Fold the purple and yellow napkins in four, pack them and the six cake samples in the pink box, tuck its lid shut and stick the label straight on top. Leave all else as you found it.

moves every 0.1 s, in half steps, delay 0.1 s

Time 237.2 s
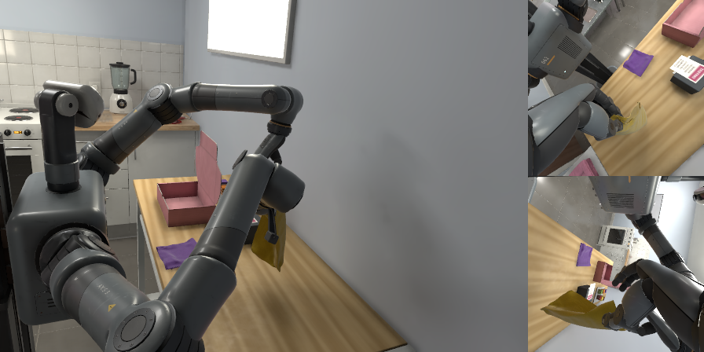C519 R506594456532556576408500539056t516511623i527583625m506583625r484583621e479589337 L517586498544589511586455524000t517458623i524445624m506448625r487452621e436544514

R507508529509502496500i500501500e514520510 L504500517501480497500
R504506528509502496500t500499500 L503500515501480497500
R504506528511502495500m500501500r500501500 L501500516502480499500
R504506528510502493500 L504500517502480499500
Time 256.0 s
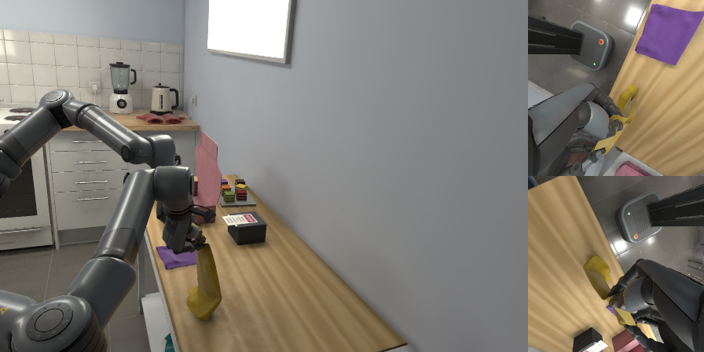C519 R473620455544552573443579477000t515542624i524551625m506553626r487548621e446597345 L465618481583554484556421524000t517458623i524445624m506448625r487452621e359556523

R523516509 L523516509
R522518507 L523518509
R523516509 L523514509
R523516509 L523516509
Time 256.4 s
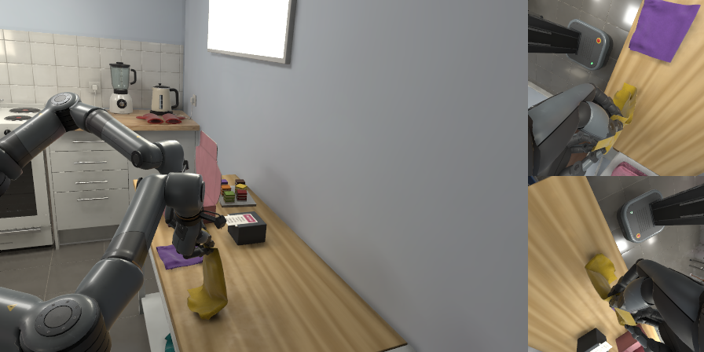C519 R478623457544552573443579477000t515542624i524551625m506553626r487548621e447597348 L470622483583554484556421523000t517458623i524445624m506448625r487452621e364557522

R523516509 L523516509
R523516509 L523516509
R520514508 L520514508
R512508504 L511508505
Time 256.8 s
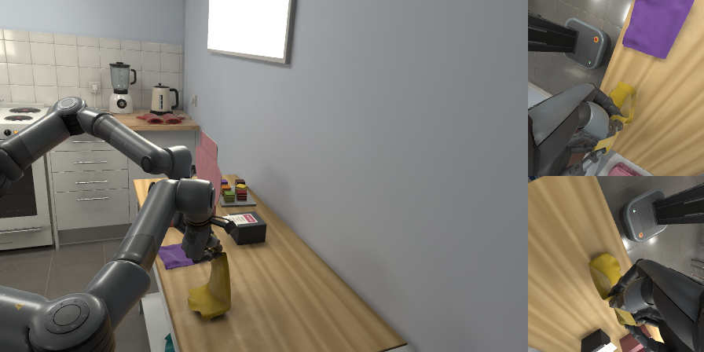C519 R484627459544552573443579478000t515542624i524551625m506553626r487548621e448599350 L475626485583554484556421523000t517458623i524445624m506448625r487452621e368560522

R503502501
L500498500
hold
R500500500 L500500500
